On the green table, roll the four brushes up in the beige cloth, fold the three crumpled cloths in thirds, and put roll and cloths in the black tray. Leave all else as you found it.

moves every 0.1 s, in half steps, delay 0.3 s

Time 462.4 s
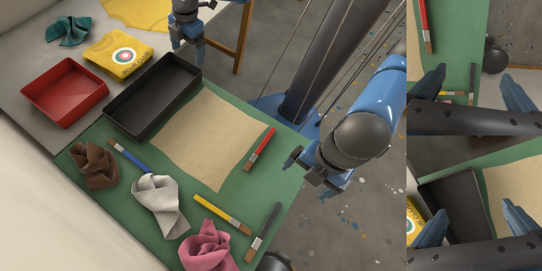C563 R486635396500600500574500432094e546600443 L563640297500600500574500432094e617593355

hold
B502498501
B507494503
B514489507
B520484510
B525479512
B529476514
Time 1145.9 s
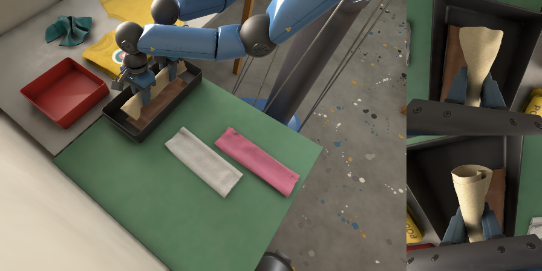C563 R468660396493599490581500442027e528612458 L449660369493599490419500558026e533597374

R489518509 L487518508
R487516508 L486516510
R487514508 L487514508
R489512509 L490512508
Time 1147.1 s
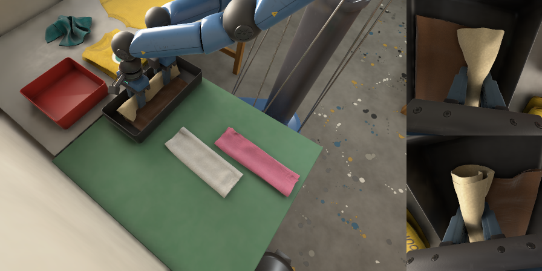C563 R460671401493599490582500442027e526612459 L441671375493599490419500558026e521586376

hold
L500502500
hold
hold
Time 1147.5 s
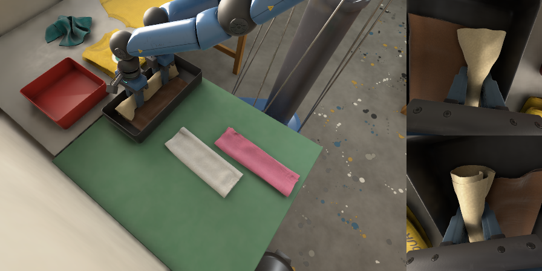C563 R459672402493599490582500442027e525612458 L440671376492599490419500558026e519584377

hold
L500502500500500500496
L500502500500500500509
L500502500500500500510
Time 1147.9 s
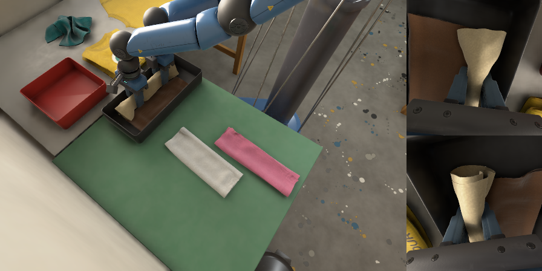C563 R459672402493599490582500442027e525612458 L440671376492599490419500558026e519584377

R500502500 L500502500500498500503
R500502500500500500506 L500502500500498500508
hold
R501500498
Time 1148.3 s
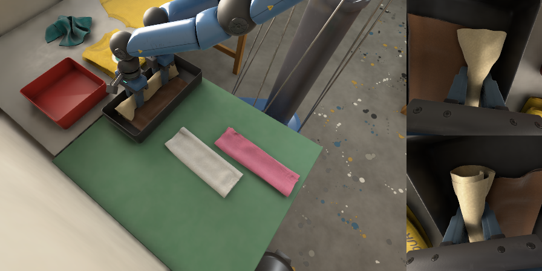C563 R459672402493599490582500442027e525612458 L440671376492599490419500558026e519584377

R503500499
R502500501500500500506 L502498501500500500504
hold
R500498500500500500505 L501500498500500500506
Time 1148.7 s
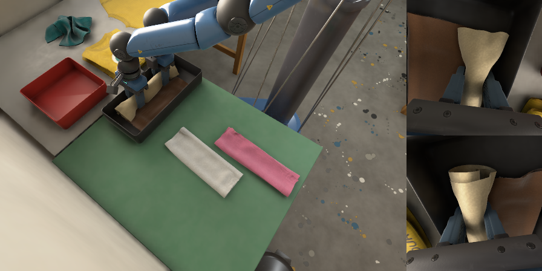C563 R459672402493599490582500442033e525612458 L440672376493599490418500558034e518584377

R501498498 L501500498
R502498497500500500504 L501500498500500500504
L503498499
R503498499 L504498498
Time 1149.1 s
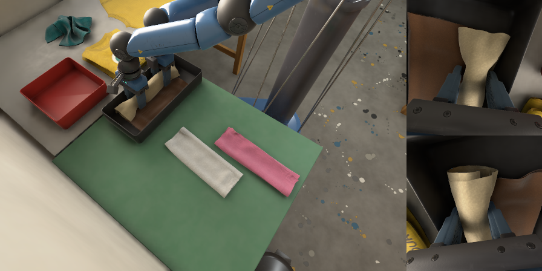C563 R459672402493599490582500442044e525612459 L440672376493599490418500558044e518584377

hold
hold
L500498500
R501498498 L500496500
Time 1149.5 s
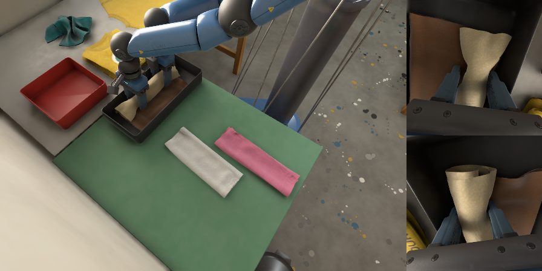C563 R460672402493599490582500442048e525612458 L441672375493599490418500558048e519585377

R501496498
R500494500 L500494500
R502488501 L503490499
R502482501500500500503 L503484499500500500503
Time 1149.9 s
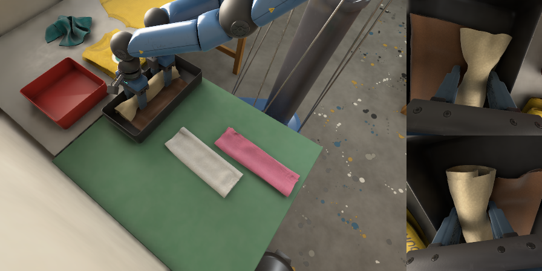C563 R460672401493599490582500442048e526612458 L440671375493599490418500558048e520585377

R500478500 L500480500
R500476500 L500476500
R501474498 L500474500
R501470498 L501472498
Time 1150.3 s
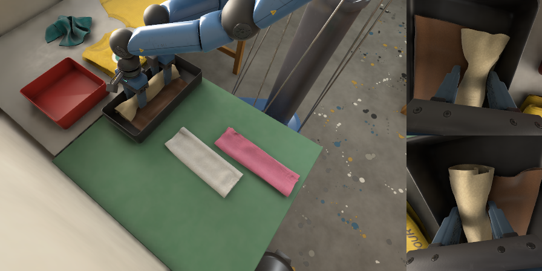C563 R460668402493599490582500442051e526612459 L441668375493599490418500558048e522587376

R504466498 L504466498
R504462498 L507462497
R505464496 L505466496
R504472498 L504474498
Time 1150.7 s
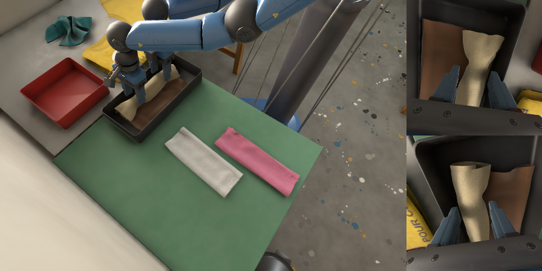C563 R460661401493599490581500442051e525612458 L441662375493599490418500558051e524590376

R503486499 L503486499
hold
L500498500
hold
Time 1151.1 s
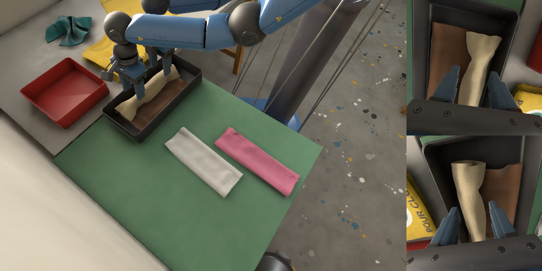C563 R461656401493599490582500442051e525612458 L442656375492599490418499558051e526591376

R501498498 L501498498
R511490495 L507492483500492500500
R522484493500502500500 L514484464503482499500
R529480488498502499500 L524480449503472499500
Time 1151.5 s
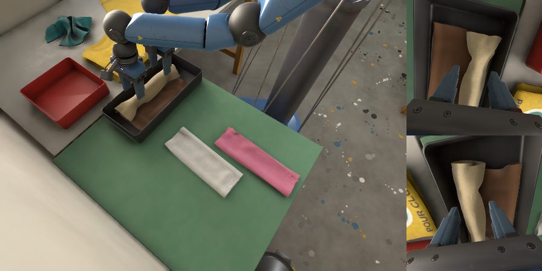C563 R461655401493599490582500442051e525612458 L442656374493599490418500558051e526591376

R534476484499502497500 L531478439503468499500
R532478480499502497500 L533480440504466501500
R528484480 L534484446504464501500
R520490480499500497500 L534490453503466499500
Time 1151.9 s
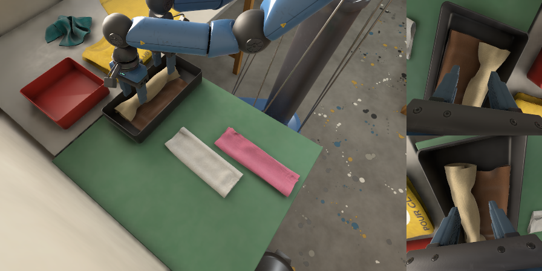C563 R466652399494599489581499441051e526612458 L446652366494599491410499544051e528593373

R515496481 L531494461501468498500
R510498481499500497500 L530496465501470498500
R509498479 L531498468502470501500
R509496479499500497500 L528498468502470501500
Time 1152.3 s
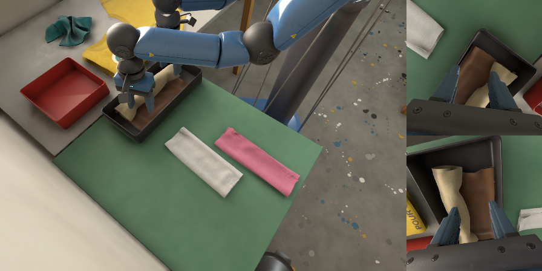C563 R471649394495599489580498441051e527612457 L453649354496600492402498519051e534597368

R509496479 L530498469502470501500
R509498479501502498500 L530498469502470501500
R506500480 L530500472501470498500
R503498481501500498500 L528498473501470498500
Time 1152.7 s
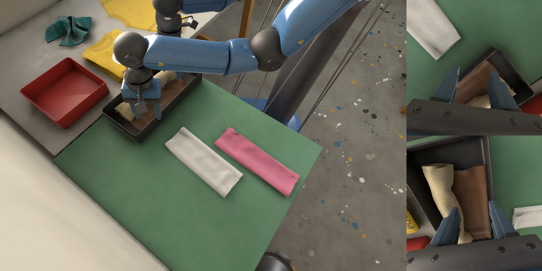C563 R473648390497599489580496441051e526612455 L459649347497600493400497496051e538600365

R505498482 L527498474502470501500
R505498482501500498500 L528500475502468501500
R503498481501500498500 L528498475502468501500
R503498481501500498500 L528498475500470500500
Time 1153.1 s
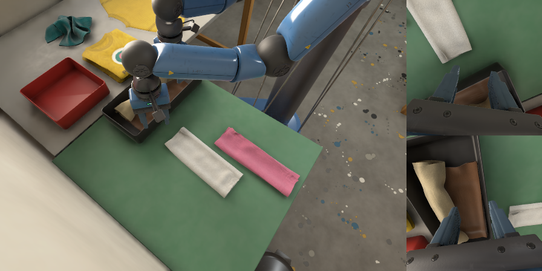C563 R475648385498599490580496440051e524611452 L466648341499600494404497473051e543602363

R504498479502500497500 L528500475500470500500
R503498481 L527500477500470500500
R503498481501500498500 L526500479502470501500
R503500481 L528498480502470501500
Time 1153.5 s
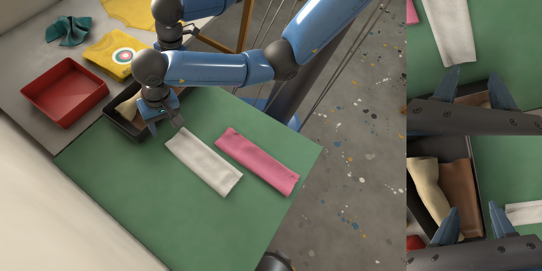C563 R476648380500600492580495440051e522610447 L473648335500600494415497448051e548605361

R502498479503500499500 L529498478500470500500
R502498479 L528500480500470500500
R504500479 L528500480502470501500
R503500478501500498500 L527498482502470501500
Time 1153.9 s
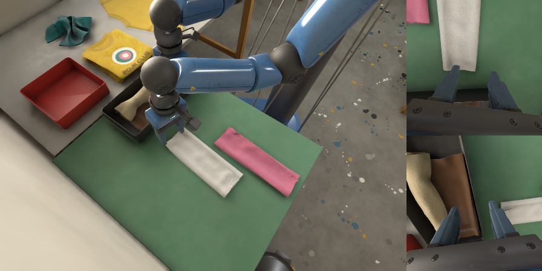C563 R476648376501600492580495440051e521609445 L478648330500600495427497432051e551606360

R502498479503500499500 L527498482500470500500
R503498478503502499500 L528500483500470500500
R505500477 L528500483500468500500
R505500477 L528500483502468501500
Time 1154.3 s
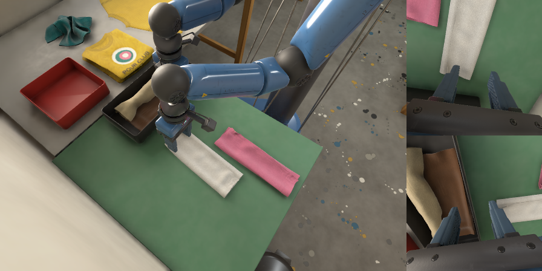C563 R477648371501600495580496440051e519606439 L485648326500600496447497415051e556608359

R504498476500500500500 L528500483502468501500
R503500473503502499500 L530500484500466500500
R503502473 L531500482500464500500
R504500472 L530502484502464501500
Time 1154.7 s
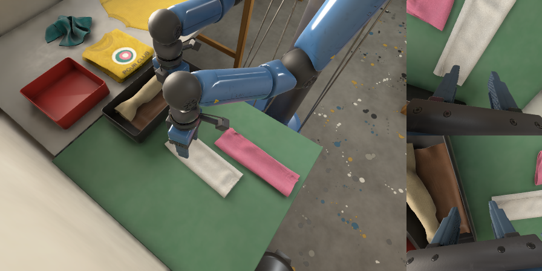C563 R478648366501600495579496439051e518605435 L491648322501600497470497405051e560609359

R506500473 L530502484502464501500
R506502473502502501500 L532500485500464500500
R504502472 L530502487500464500500
R505500470502502501500 L528502487502464501500
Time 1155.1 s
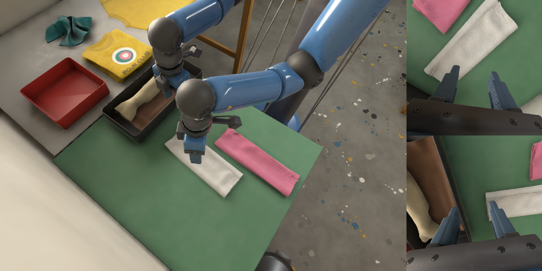C563 R478648360502600497579497438051e517602431 L497648318501600498494498400051e563610359

R507502471 L529502485502462501500
R505502470500502500500 L530502487500462500500
R505502470 L529502488500464500500
R507502471502502501500 L527502489500466500500
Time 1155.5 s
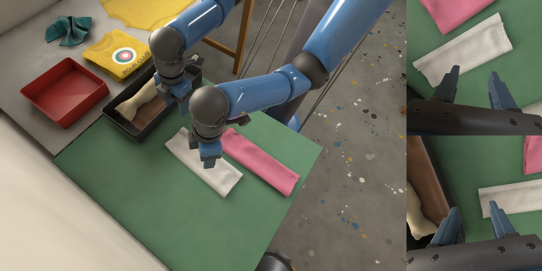C563 R480649354501600498578498437051e516599426 L503649315501600499522499402051e566611359

R506502473 L525502490500466500500
R505502474 L524502489500468500500
R505502474500502500500 L523502491502470501500
R507502476 L519502493502472501500
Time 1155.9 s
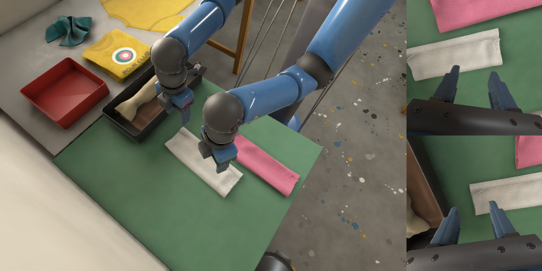C563 R481649347501600499577499436051e515595419 L510649312501600499551499414051e570612360

R506502480 L516502494500476500500
R505502484502502501500 L515502496500480500500
R504500486 L512500496500482500500
R503500488 L509500497500486500500
